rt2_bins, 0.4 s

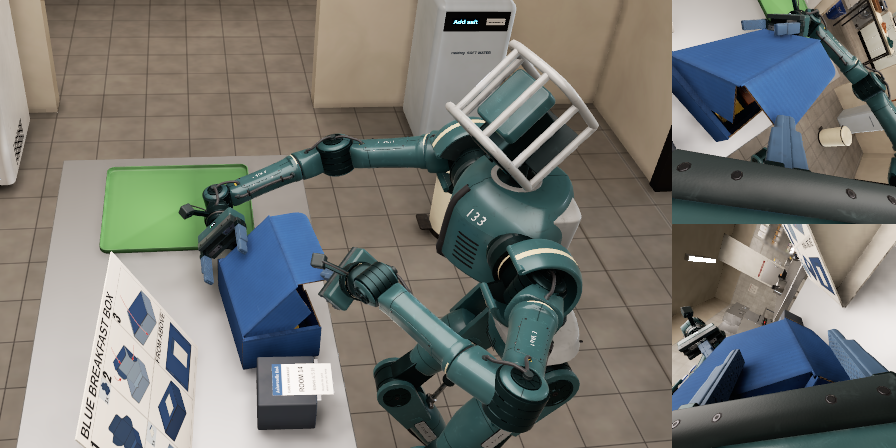R 600 -74 957, -2 100 -4, 65 -2 -76, 99. L 412 95 1064, 24 -78 -58, -65 -58 50, 0. Base. Camera 671 1283 2171, -17 -76 -63, -98 16 7

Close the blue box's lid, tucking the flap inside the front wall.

0 128 128 128 128 128 128 25 127 66 128 164 87 142 255 128 128 128
